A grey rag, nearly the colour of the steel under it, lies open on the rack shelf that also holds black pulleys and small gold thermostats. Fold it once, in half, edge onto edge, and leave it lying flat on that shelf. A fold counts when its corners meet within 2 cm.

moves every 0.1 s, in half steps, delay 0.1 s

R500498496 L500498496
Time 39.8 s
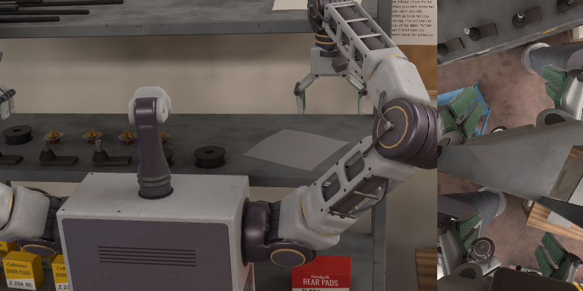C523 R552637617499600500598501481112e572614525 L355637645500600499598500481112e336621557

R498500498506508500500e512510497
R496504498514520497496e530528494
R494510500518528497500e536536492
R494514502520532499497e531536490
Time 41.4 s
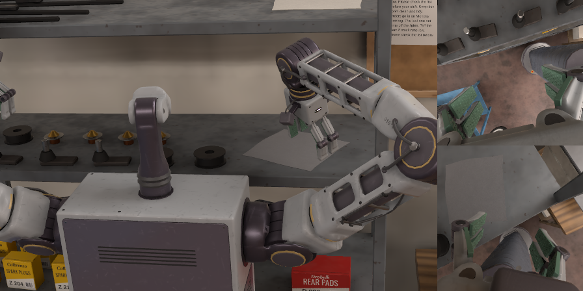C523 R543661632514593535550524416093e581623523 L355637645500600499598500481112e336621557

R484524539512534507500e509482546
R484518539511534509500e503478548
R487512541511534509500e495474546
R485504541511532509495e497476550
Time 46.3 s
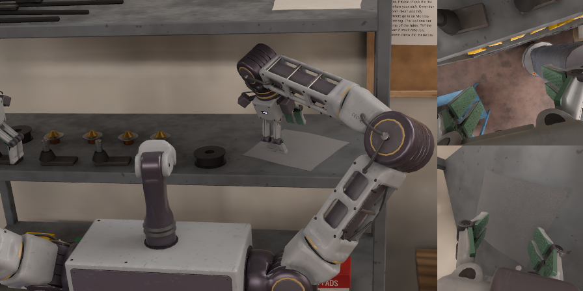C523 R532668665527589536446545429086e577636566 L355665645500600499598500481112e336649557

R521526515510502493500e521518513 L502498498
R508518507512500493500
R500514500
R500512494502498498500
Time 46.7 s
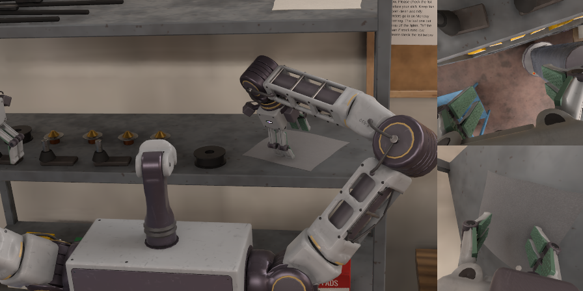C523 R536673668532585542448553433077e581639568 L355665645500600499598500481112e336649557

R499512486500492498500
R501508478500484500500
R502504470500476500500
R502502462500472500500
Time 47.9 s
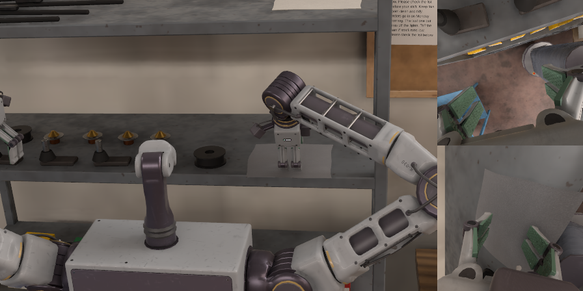C523 R533675648508585553487553416076e597658554 L355665645500600499598500481112e336649557

R497488480
R497478486
R496476468502506498500
R492484442504510498500
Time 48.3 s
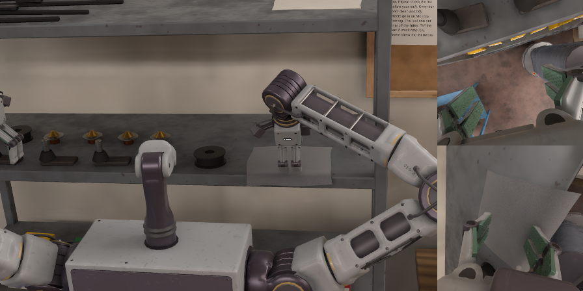C523 R532672644508585553487553416077e598659552 L355665645500600499598500481112e336649557

R489504429504508500500
R490528433504502500500
R493550456502500500500
R499558482e518536505
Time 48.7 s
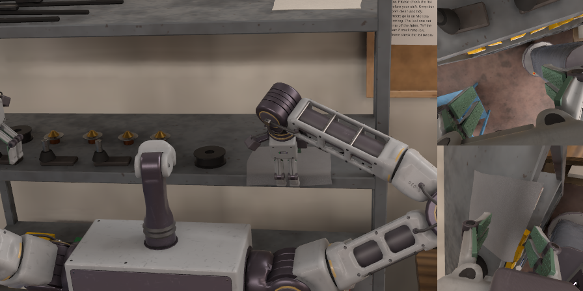C523 R530675630511582556484557419078e599664546 L355665645500600499598500481112e336649557

R502538496
hold
hold
hold
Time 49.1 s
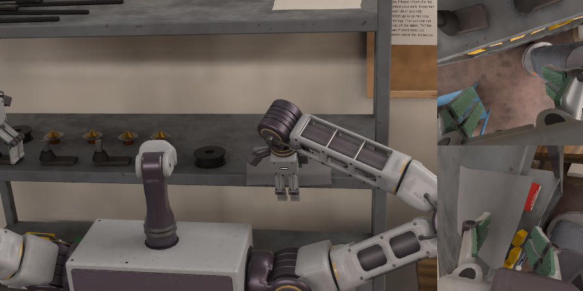C523 R530682630511583555484556419078e602669546 L355665645500600499598500481112e336649557

hold
R500498498
R503504508504498500500
R509512519512492497500
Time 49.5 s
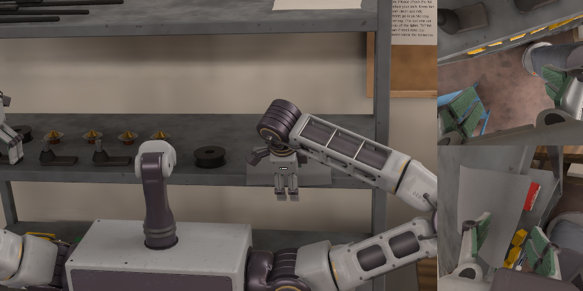C523 R530682629511583555484556419078e602669546 L355665645500600499598500481112e336649557

R512512529512492497500
R508506532506496500500
R504488524502498500488
R500470506
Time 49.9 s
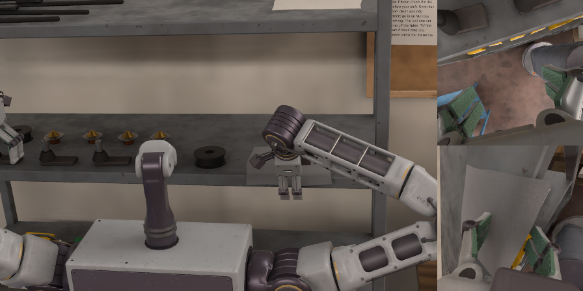C523 R532684636509579560488561422078e604672548 L355665645500600499598500481112e336649557

R497460488502500500470
R497458480
R497470478500500500470
R499488478
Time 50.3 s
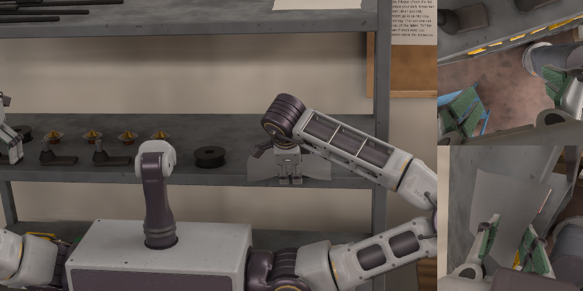C523 R531676634509579561488562422044e602669547 L355665645500600499598500481112e336649557

R499506478500500500462
R499514478
R499512482
R499506488496500500500
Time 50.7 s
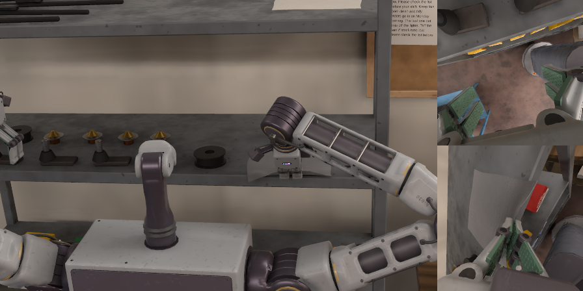C523 R531678630509578561488562422002e603671545 L355665645500600499598500481112e336649557

R500496494488500501500
R498486496480500503500
R498482498472500504500
R500482498468500504500e481456521
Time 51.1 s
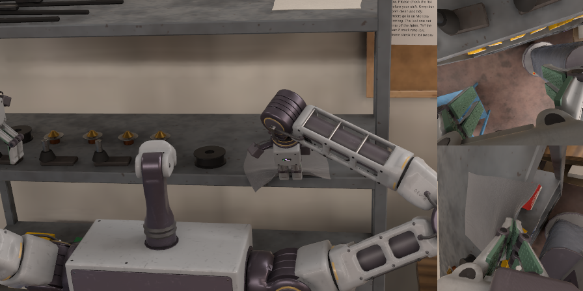C523 R530677629508585552487553416002e602668546 L355665645500600499598500481112e336649557

R500484502466500506500
R500484506466500506500
R503482508468500504500
R503484510468500504500
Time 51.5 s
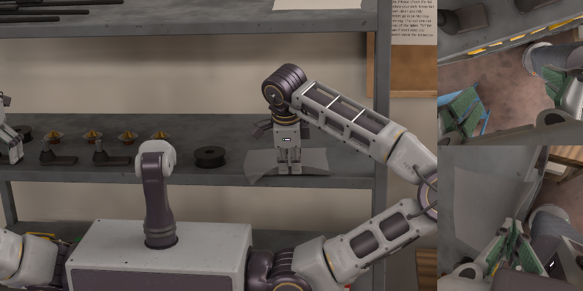C523 R531674630504595532486532406002e597658551 L355665645500600499598500481112e336649557

R501486512466500504500
R501486514466500504500
R503486518468500506500
R505484520468502506500
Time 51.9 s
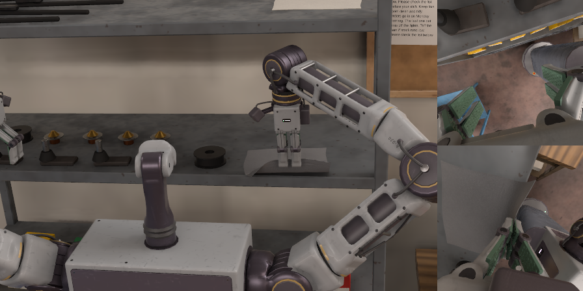C523 R531671634501600504486504401002e591649558 L355665645500600499598500481112e336649557

R506484528466502504500
R506486538468500504500
R507492548480500503500
R510496556500500500500
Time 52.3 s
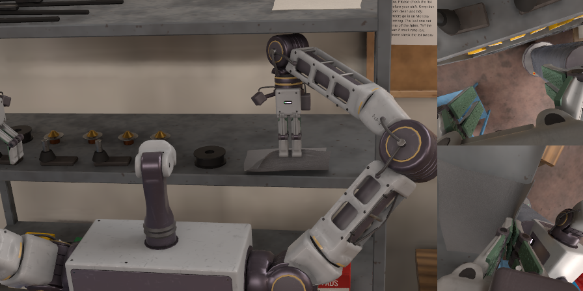C523 R532668642497598481485480403002e584643570 L355665645500600499598500481112e336649557

R510502559516500497500e490498529
R512508565526500496500e497504520
R509508552524498496500e501502512
R506502524
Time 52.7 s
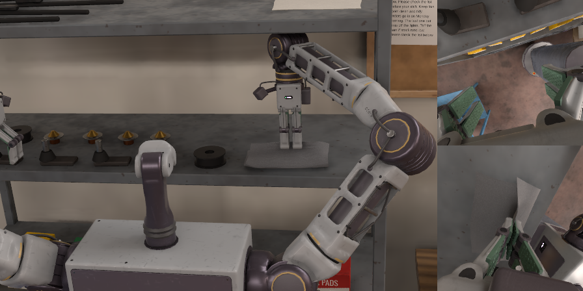C523 R534669656499600491485491402002e581641577 L355665645500600499598500481112e336650557

R502498504506500500500
hold
hold
hold
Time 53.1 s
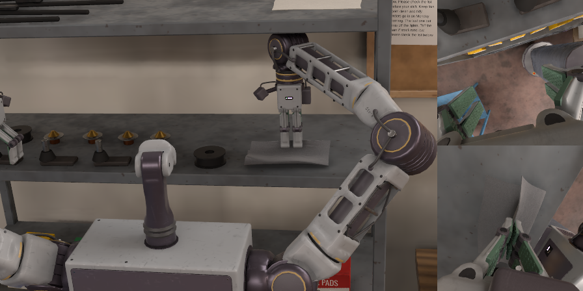C523 R535670658499600495485495401002e582641577 L355665645500600499598500481112e336649557

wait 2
R497508514508496497500
R492518533516492497500
R494522538518494499500
R502522534518498499500
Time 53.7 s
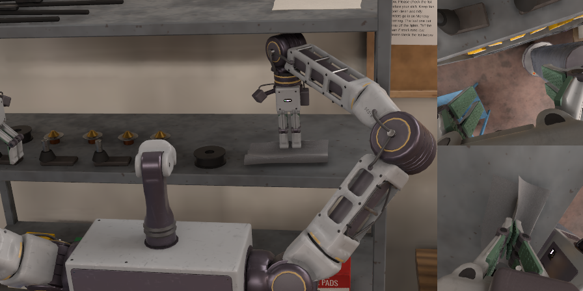C523 R534672661501600500488500401002e581641578 L355665645500600499598500481112e336649557

R506520524514500499500
R505514516510500499518
R503506516508500499500
R503498518508500499536
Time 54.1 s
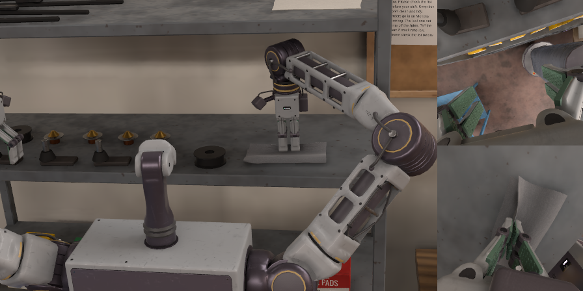C523 R534676668501600510489510401002e583643578 L355665645500600499598500481112e336649557

R503494518510500499500
R503492516510500499500
R503492508
hold
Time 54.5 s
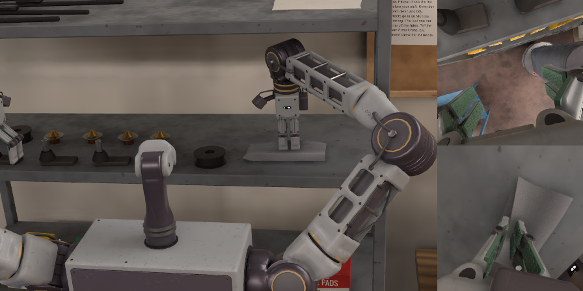C523 R534676672502599516489516402022e582642578 L355665645500600499598500481112e336649557

hold
hold
hold
hold
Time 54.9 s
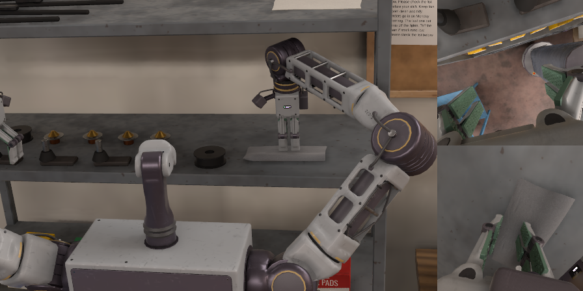C523 R534675672502599517489517402038e582642578 L355665645500600499598500481112e336649557

R502486496510500497506
R501472490520500497508
R498468476520500499500
R497472460516500499500
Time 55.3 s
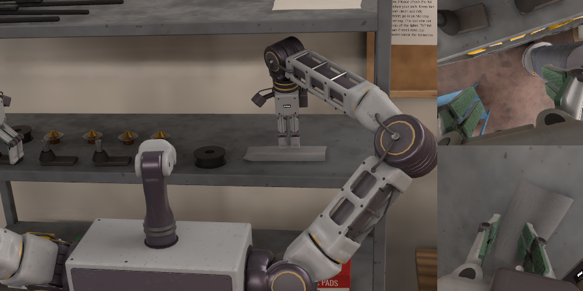C523 R534672671503597526489526404046e583642575 L355665645500600499598500481112e336649557

R496476440512500499500e523518458
R495480424510500499506
R492480412508500499500
R492478406508500499506
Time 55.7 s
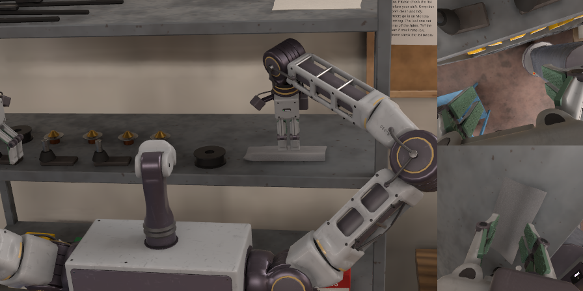C523 R533667658504594535489535407052e588646565 L355665645500600499598500481112e336649557

R492476402
R492472402500500500506
R490466408494500500500e504510472
R491462418490500501506e499502482
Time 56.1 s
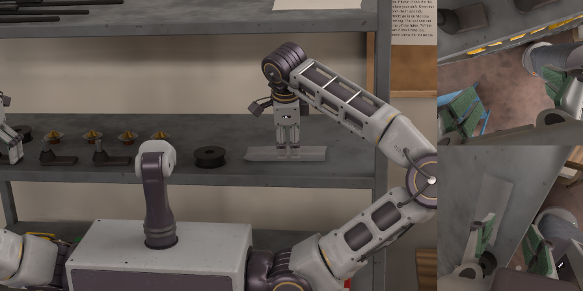C523 R531663640504592538490538408063e592651553 L355665645500600499598500481112e336649557

R492466438488500501500
R495472458488500501500
R499482478
R499492490
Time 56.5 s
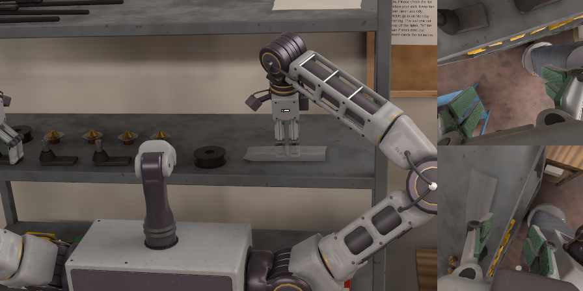C523 R530656627503595532490532406069e592651550 L355665645500600499598500481112e336649557

hold
hold
hold
hold
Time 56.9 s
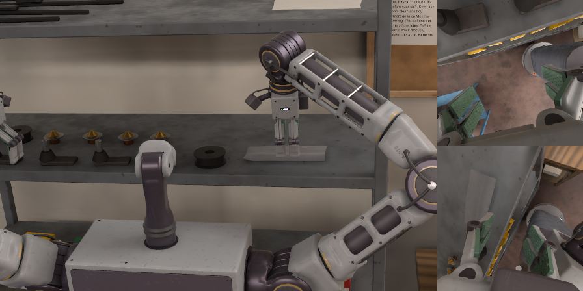C523 R529655626503595531490531405069e591651550 L355665645500600499598500481112e336649557

hold
hold
hold
hold
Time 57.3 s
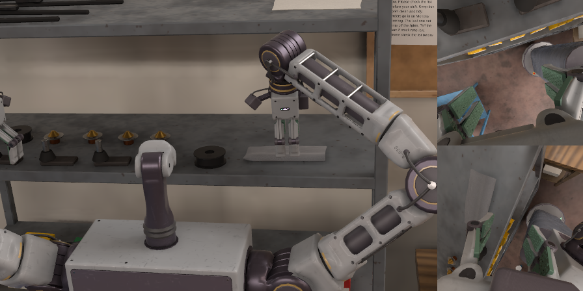C523 R529655626503595531490531405069e591651550 L355665645500600499598500481112e336649557

done
